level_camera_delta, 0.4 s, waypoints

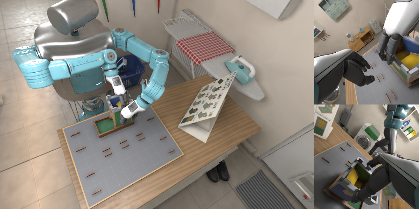R -103 729 567, -2 100 -3, 48 -2 -88, 96, tips 15 -12 123, 21 105 124, 4 106 125. L -44 728 454, 1 99 12, 84 -7 53, 24, tips 15 -27 124, 21 -66 126, 4 -67 125. Base. Camera 1814, 10 79 60, 99 -12 0

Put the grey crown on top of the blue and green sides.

R492450509t500500500i500500500m500500500 L500500500500500500501t500500500i501500500m500500500 B500500500
